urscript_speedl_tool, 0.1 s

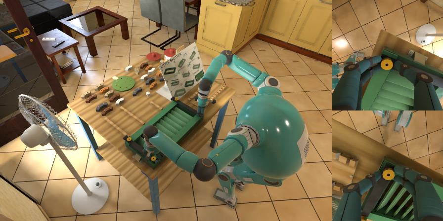R 223 1040 929, -1 100 0, -21 0 -98, 28, tips 0 -23 146, 12 22 147, -12 22 147. L -74 1041 588, 1 100 -1, -94 1 35, 28, tips 0 24 146, 12 -22 147, -12 -22 147. Base. Camera 1122, 0 74 67, 100 0 0

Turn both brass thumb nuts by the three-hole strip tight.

speedl(in_tool([0.000, 0.000, 0.000, -0.02, 0.00, -2.07]), a=5) # right
rq_move(198) # right
set_thumb([0.000, 0.000, 0.000]) # right
set_index([0.000, 0.000, 0.000]) # right
set_middle([0.000, 0.000, 0.000]) # right
speedl(in_tool([0.000, 0.000, 0.000, 0.01, -0.01, -2.06]), a=5) # left
rq_move(197) # left
set_thumb([0.000, 0.000, 0.000]) # left
set_index([0.000, 0.000, 0.000]) # left
set_middle([0.000, 0.000, 0.000]) # left
set_base([0.000, 0.000, 0.00])
